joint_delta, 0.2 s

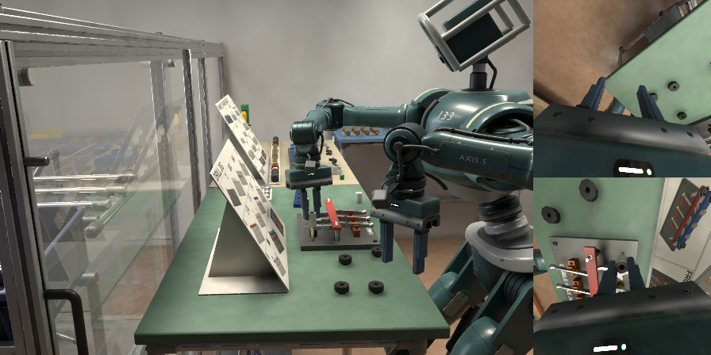R joints 92 20 -92 96 -83 83 -30, 428 -7 89, -6 10 -99, 96 26 -3, 19. L joints 82 97 -72 128 97 -97 -110, 297 402 133, 0 0 -100, 62 -79 0, 56. Torso joints 366. Base. Camera 505 1224 493, 3 -97 -24, -100 -2 -4

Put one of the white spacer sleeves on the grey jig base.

R498507494519480486512481 B500500500
